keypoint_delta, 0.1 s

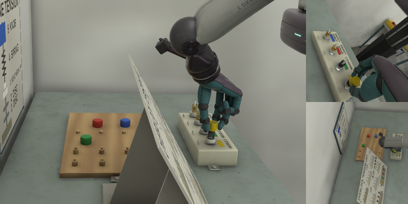R 152 346 946, 0 100 1, 75 0 67, 20, tips 15 28 125, 24 62 126, 6 63 125, -10 40 66, -21 39 59. Base. Camera 423, 2 30 95, 100 -5 0

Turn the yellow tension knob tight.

R500500501506501522492501477t502514497i498496498m500497498r500500499l500500500 B500500500
